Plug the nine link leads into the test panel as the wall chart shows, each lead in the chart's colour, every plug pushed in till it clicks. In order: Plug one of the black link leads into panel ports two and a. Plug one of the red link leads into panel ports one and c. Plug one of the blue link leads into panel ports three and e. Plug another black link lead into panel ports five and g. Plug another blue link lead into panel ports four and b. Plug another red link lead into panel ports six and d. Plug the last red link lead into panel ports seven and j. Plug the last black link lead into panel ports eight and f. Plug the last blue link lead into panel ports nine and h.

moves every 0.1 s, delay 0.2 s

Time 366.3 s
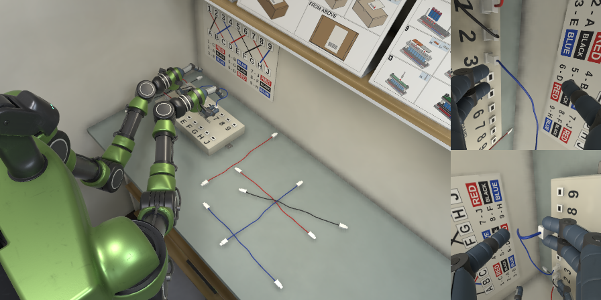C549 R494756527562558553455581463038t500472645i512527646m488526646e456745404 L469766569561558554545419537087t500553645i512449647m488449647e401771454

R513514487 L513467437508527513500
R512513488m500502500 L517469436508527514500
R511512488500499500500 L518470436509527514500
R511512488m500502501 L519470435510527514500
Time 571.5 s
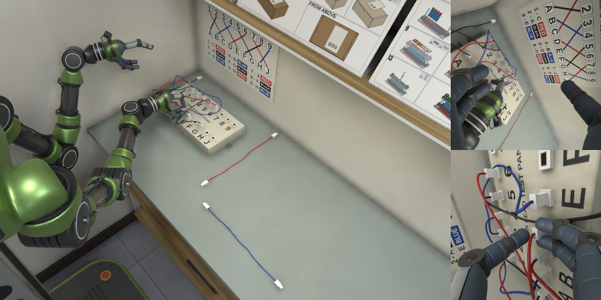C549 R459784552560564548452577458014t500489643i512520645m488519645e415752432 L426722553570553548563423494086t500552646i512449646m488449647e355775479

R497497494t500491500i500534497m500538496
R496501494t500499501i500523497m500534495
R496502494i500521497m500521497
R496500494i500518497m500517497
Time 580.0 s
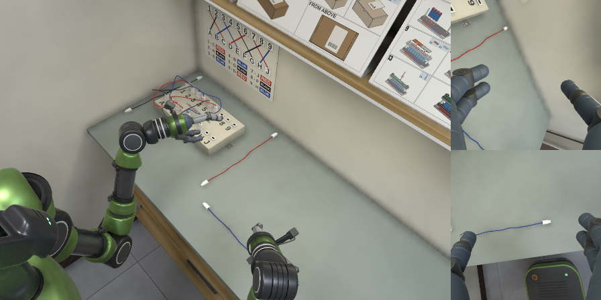C549 R535737371530584545556522420123t500429646i512569646m488569647e504772305 L489723464570553547563423494086t500552646i512449646m488449647e417775391

hold
hold
R499506499 L501511502497499502500t500505500i500495500m500495500
R499513499500500501500 L503524505492497504500t500514500i500487500m500486500
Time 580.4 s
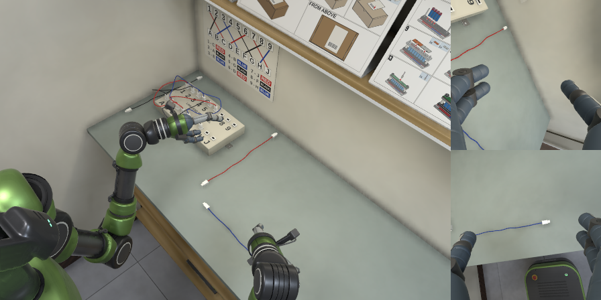C549 R535737370530584545556523420123t500429646i512569646m488569647e504772305 L489722463570553548563423494086t500552646i512449646m488449647e417775391

R498521500 L506542510487495508500t500518500i500483500m500483500
R497525501 L508554513483493510500
R496528501 L509561516480490513500
R496528501501500500500 L509565518479488514500
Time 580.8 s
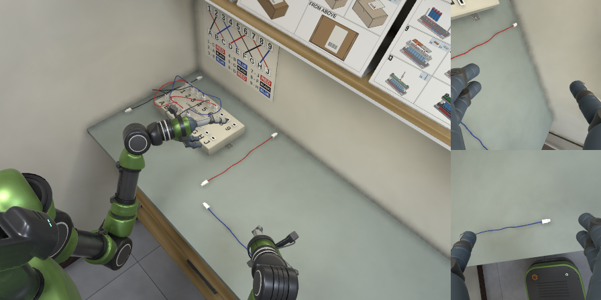C549 R535741370529585545556523420123t500429646i512569646m488569647e502774303 L490731466565561545567426503114t500566646i512435647m488435647e417775390

R496527501 L508565519479487515500m500499500
R496527502502500499500 L508566519479486516500
R496527502502500499500 L507566518480486517500
R496529502502500498500 L506566517480485517500
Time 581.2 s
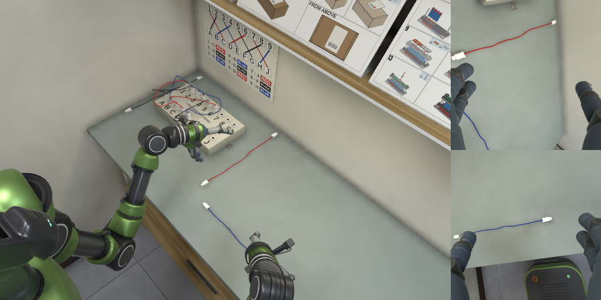C549 R533750371529584545555524420123t500429646i512569646m488569647e495778296 L493753472549580535575441528122t500571646i512431646m488431647e419775389

R496531501 L505566516481485518500
R497533501500500499500 L504566514481485518500
R497532500498500500500 L502558511484487517500
R498528500 L501547507487490514500
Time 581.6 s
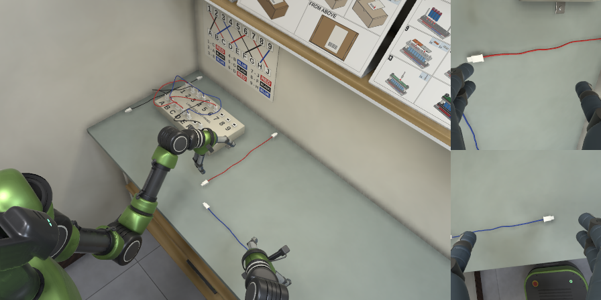C549 R532760372531583547556524421123t500429646i512569646m488569647e488781288 L494775478528594521578465552123t500571646i512431646m488431647e424772392

R499519500498501501500 L499529504492494509500
hold
hold
hold
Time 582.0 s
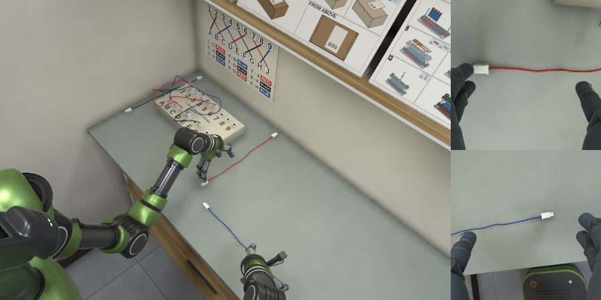C549 R532769372530584545555522420123t500429646i512569646m488569647e483782283 L494790480512599509575485564123t500571646i512431646m488431647e429769397

hold
L507503504501500501500
L512507508
L512508508
L507506505
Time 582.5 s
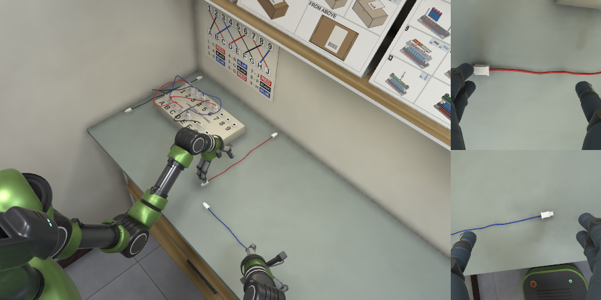C549 R532769372530584544555522420123t500429646i512569646m488569647e483782283 L494791480511599509575486564123t500571646i512431646m488431647e429769397

L502505501
L500504500
L499505499
L500506499
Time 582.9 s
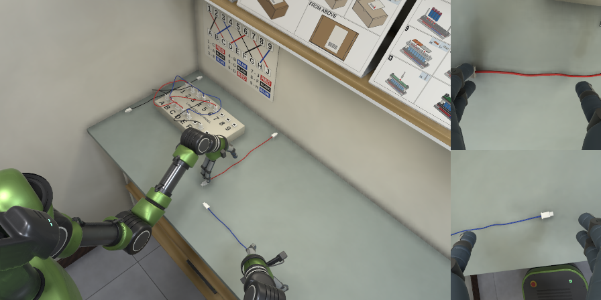C549 R532769372530584544555522420123t500429646i512569646m488569647e483782283 L497794483510599509575486564123t500571646i512431646m488431647e431767399

L500507499
L499507498
L499509498
L498512498
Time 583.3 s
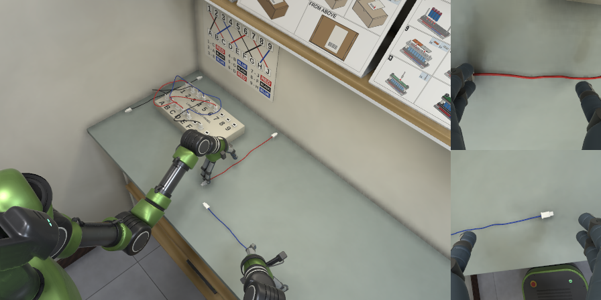C549 R532769372530584544555522420123t500429646i512569646m488569647e483782283 L498796483510599509575486564123t500571646i512431646m488430646e431767398

L498515497
L498519497m500501501
L497522497
L497525496
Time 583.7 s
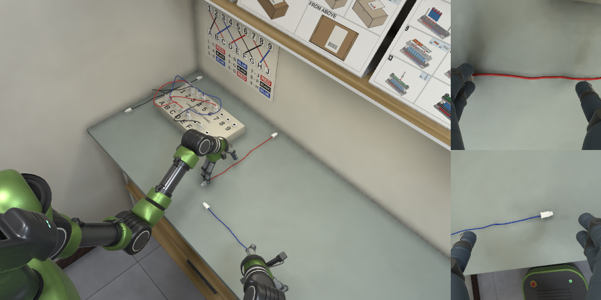C549 R532769372530584544555523420123t500429646i512569646m488569647e483782283 L498796483509599509575488564123t500571646i512431646m488430646e432767399

L497528496
L496530495
R499500501 L500500501500500500500m500503502
L499500500
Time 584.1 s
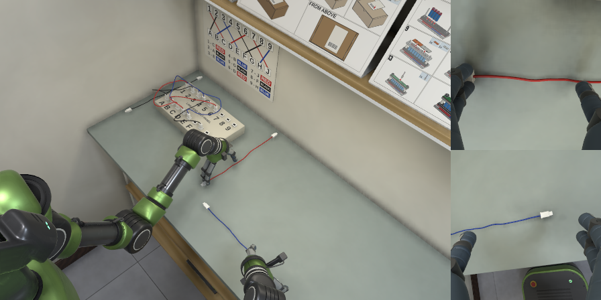C549 R532769372530584544555523420123t500429646i512569646m488569647e483782283 L497799482506600506576491565124t500571646i512430646m488429646e432767399

Li500502502m500504502
Li500502502m500504502
Lm500505502
Li500503501
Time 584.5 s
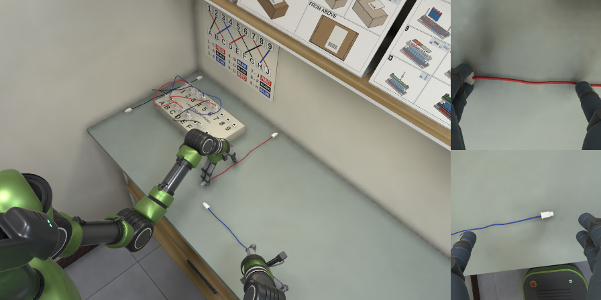C549 R532770373530584544555522420123t500429646i512569646m488569647e483782283 L497799482505600504576493565125t500571646i512429646m488429646e433766400

L499498499503500496500m500505502
L499493500505500494500m500505501
L499490500505500493500
L499488500m500505501
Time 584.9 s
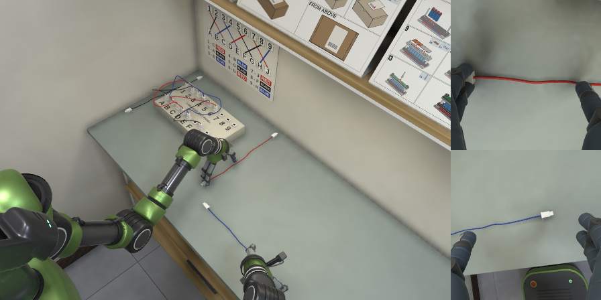C549 R532769372530584544555522420123t500429646i512569646m488569647e483782283 L497799482506600506576492565124t500571646i512430647m488429647e432766399

L499491499
L499494499
Li500499499m500501500
Li500498499
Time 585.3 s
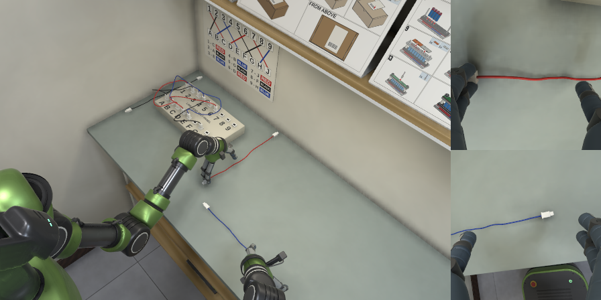C549 R532769373530584544555522420123t500429646i512569646m488569647e483782283 L497796483512599510575484564120t500571646i512433648m488433648e430768398

Lm500500499
Li500497499
Li500497499m500499500
Li500497499m500499500
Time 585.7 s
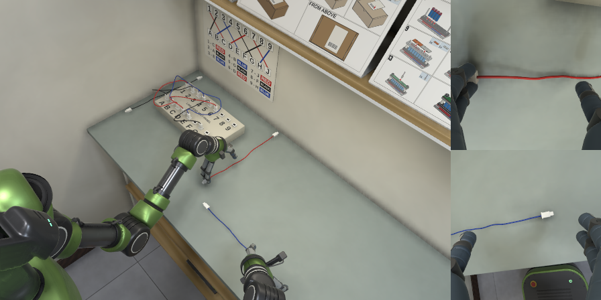C549 R532769372530584544555522420123t500429646i512569646m488569647e483782283 L497795483512599510575484564120t500571646i512433647m488433647e430768398

Li500497499
hold
hold
L500493499i500498499
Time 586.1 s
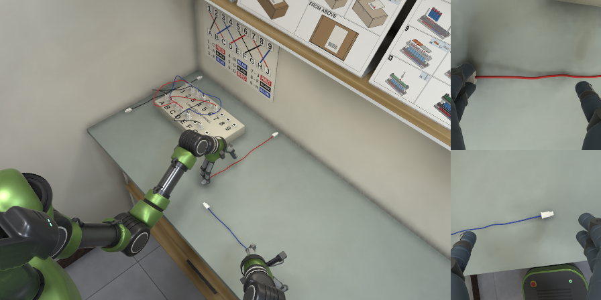C549 R532769372530584544555522420123t500429646i512569646m488569647e483782283 L497795483512599510575484564122t500571646i512431647m488431647e430768398

L500486500501500500500
L500475504503500498500i500498499
L500464509506499496500
L501448514510499493500
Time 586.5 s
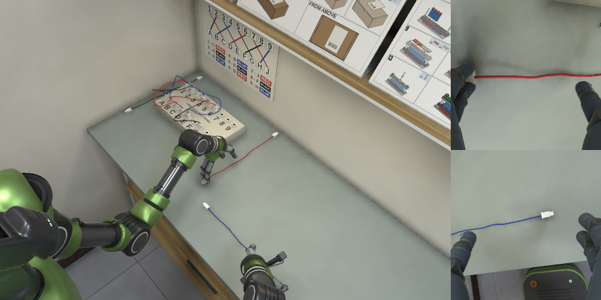C549 R532769372530584544555522420123t500429646i512569646m488569647e483782283 L497794483512599510575484564123t500571646i512431646m488431646e430768398

L502434517513499492500i500498500m500500501
L503424516515499491500
L505420514515500491500
L508419508515502492500
